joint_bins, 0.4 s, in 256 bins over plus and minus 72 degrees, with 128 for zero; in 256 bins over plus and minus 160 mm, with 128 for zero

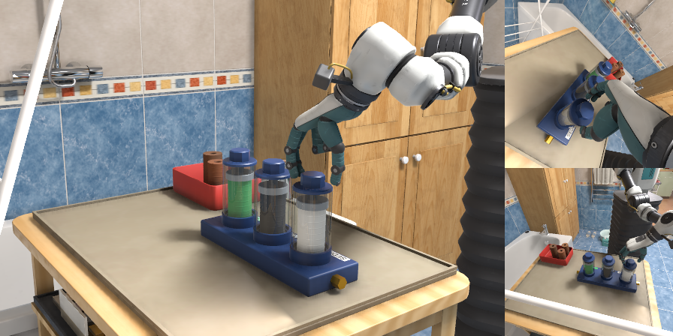R joints 52 -5 42 -39 -105 104, 579 -288 990, 0 0 -100, -28 -96 0, 60, tips 8 11 123, 24 84 125, 6 87 125, -10 41 61, -22 40 55. Torso joints 447. Base. Camera 1429 112 1244, -83 -50 -25, -52 85 0

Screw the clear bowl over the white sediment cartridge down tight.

123 129 152 124 123 101 187 130 121 128 128 130 128 128 130 128 128 128 130 129 127 131 128 128 128 128
